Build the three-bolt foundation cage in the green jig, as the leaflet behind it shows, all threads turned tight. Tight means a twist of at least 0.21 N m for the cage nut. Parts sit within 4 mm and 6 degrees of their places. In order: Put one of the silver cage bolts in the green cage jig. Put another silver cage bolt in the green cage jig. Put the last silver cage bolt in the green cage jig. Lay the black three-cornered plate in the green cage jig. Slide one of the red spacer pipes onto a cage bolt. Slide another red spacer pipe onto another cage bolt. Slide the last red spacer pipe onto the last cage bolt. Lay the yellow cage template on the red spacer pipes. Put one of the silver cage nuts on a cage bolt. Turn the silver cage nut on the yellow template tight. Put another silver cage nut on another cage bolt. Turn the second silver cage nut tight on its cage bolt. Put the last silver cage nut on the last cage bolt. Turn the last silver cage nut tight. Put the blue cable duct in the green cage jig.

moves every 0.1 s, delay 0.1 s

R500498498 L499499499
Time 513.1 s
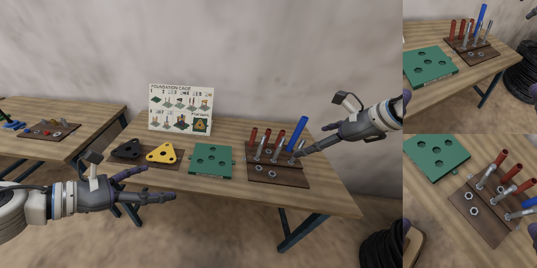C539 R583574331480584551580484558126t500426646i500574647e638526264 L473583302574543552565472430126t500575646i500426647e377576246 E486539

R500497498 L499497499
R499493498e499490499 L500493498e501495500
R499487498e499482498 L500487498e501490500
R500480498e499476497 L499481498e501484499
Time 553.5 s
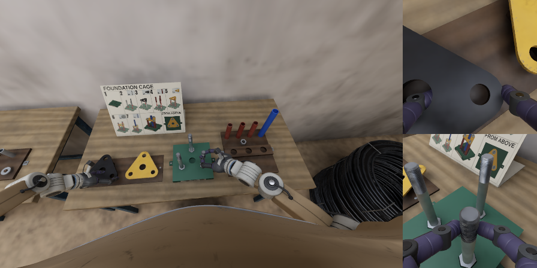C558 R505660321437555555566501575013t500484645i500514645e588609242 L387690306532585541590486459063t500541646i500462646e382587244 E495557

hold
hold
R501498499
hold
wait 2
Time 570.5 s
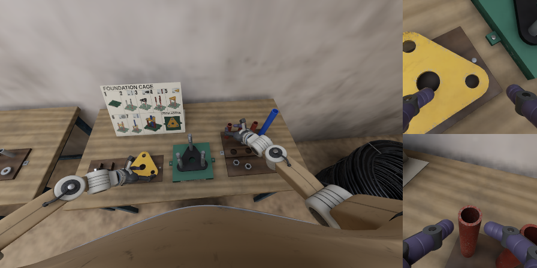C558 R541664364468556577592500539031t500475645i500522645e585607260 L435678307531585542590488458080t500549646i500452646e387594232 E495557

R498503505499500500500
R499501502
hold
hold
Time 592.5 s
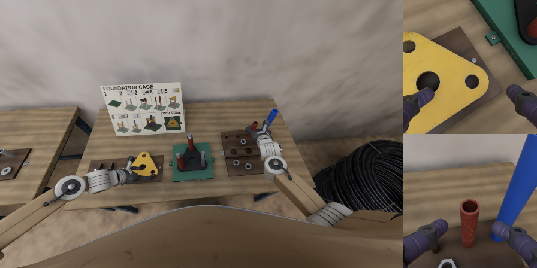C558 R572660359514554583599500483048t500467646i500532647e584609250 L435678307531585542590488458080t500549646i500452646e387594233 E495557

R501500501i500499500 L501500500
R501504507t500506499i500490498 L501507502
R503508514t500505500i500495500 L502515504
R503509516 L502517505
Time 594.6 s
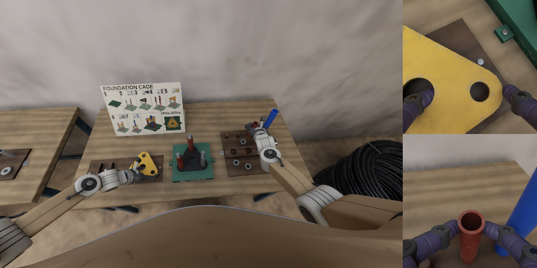C558 R574666369514555583599500483020t500482645i500519646e579607260 L436690311531585542590488458068t500544646i500459647e394599238 E495557

hold
Lt500484498i500521497
L500498499501499500500
hold
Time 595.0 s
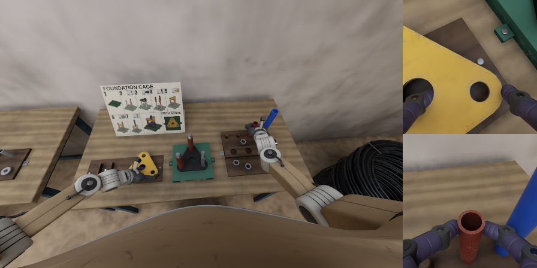C558 R574666369514555583599500483020t500482645i500519646e579607260 L437690311531585542590488458065t500542646i500461646e395599238 E495557

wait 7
R500498499
hold
hold
R500486499e507500498
R499473498e512500494
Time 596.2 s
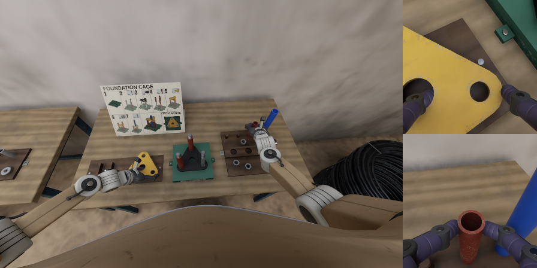C558 R574665369514555583599500483020t500482645i500519646e580607259 L437690311531585543590488459065t500542646i500461647e395599238 E495557

R496463495500498500500
R490461491500496500500
R479462484500492500500
R469466477501488500500
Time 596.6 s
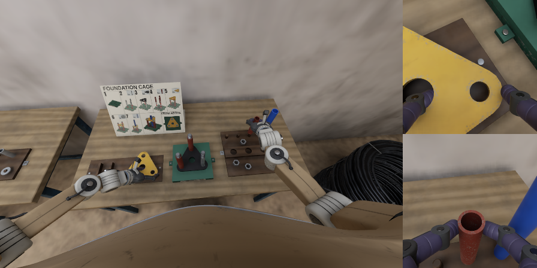C558 R569650365509555583599500489020t500482645i500519646e586608254 L436690311531585543590488459065t500542646i500461647e394599238 E495557

R464470473501486500500
R462472472500485500500e511499484
R463474473500486500500e510499488
R462473473500485500500e508499490 L500498499
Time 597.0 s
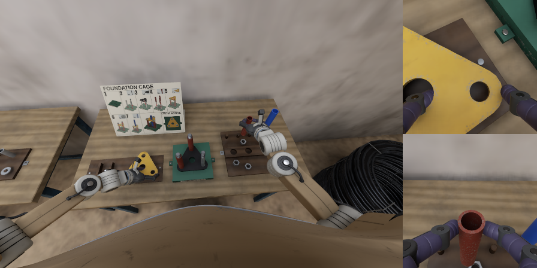C558 R554639354493555583600500509020t500482645i500519646e590608246 L437690311531585543590488459065t500542646i500461647e395599238 E495557

R462473473501485501500e505500491
R462473473501485501500e504499494
R462473473500485500500e502499497
R461473472500485500500e500500499
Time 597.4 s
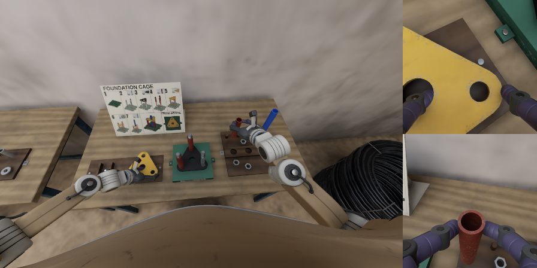C558 R538628344476555580596500529020t500482645i500519646e592608243 L436690311531585543590488459065t500542646i500461647e395599238 E495557

R460475471500485500500e498501500
R459478471500485500500e497501502
R459484471500484500500
R458489470500484501500 L500498499
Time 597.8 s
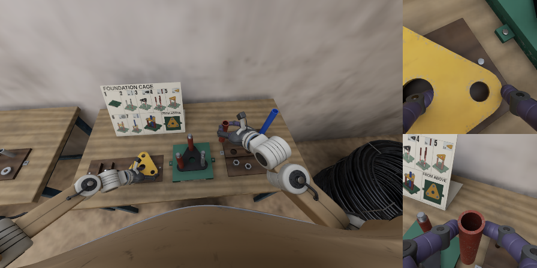C558 R521620332460555573588500548020t500482645i500519646e590608243 L437690311531585543590488459065t500542646i500461647e395599238 E495557

R461496472500485501500
R467501476500487501500
R474506481500490500500
R482507486500493501500
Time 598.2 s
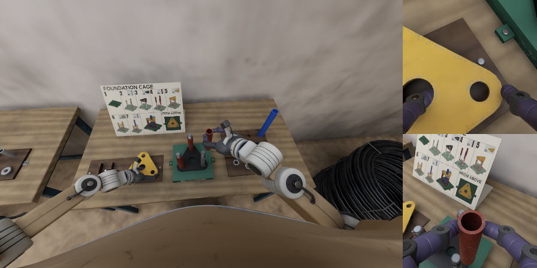C558 R507620322447555565577500563020t500482645i500519646e588609243 L436690311531585543590488459065t500542646i500461647e395599238 E495557

R490505491500496501500
hold
hold
R501498499
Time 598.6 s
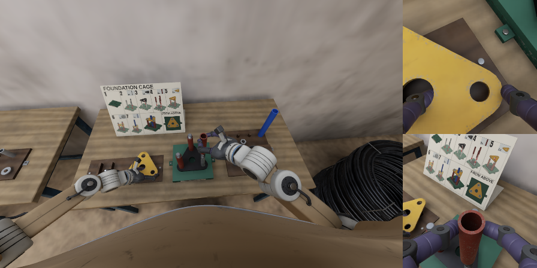C558 R504622320445554563575501566020t500482645i500519646e588609242 L436690311531585543590488459065t500542646i500461647e395599238 E495557

hold
R501499499501500499500
R501501500
R501503499501500499500
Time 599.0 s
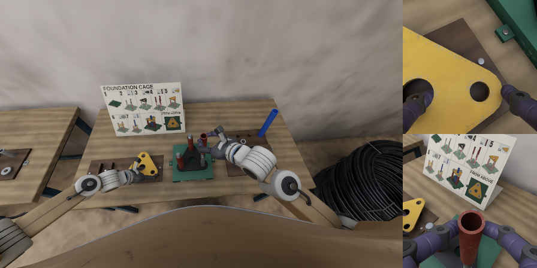C558 R504622321445555563575499566020t500482645i500519646e587609242 L436690311531585543590488459065t500542646i500461647e395599238 E495557

R501503499
R501504498
R501506499
R501516499
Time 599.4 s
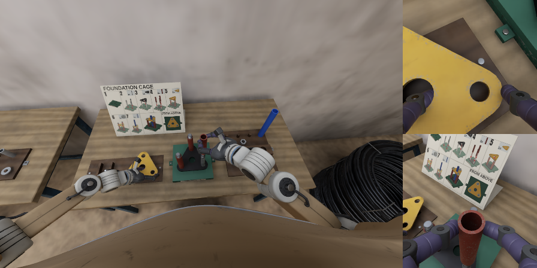C558 R504625321445555563575499566020t500482645i500519646e588609241 L436690311531585543590488459065t500542646i500461647e395599238 E495557

R501527499
R501538499e504500496
R502545499
R502548498
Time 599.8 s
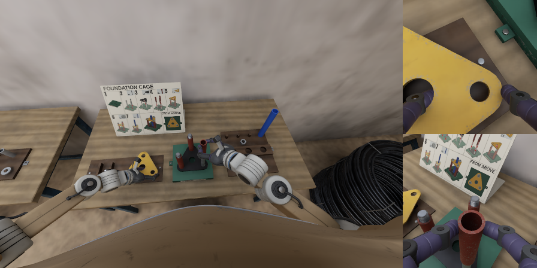C558 R504640321445554564575499566020t500482645i500519646e588609240 L436690311531585543590488459065t500542646i500461647e395599238 E495557

R501547498
R501538498
R501528499
R502520499
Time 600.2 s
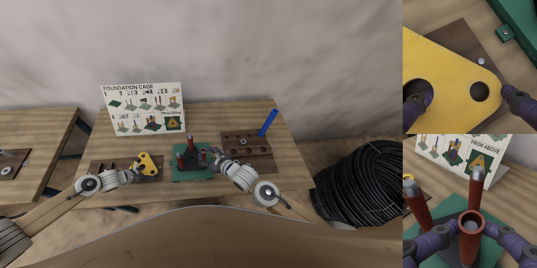C558 R504657321445554564575499566020t500482645i500519646e586610239 L436690311531585543590488459065t500542646i500461647e395599238 E495557

R501514499
R501506499
hold
hold
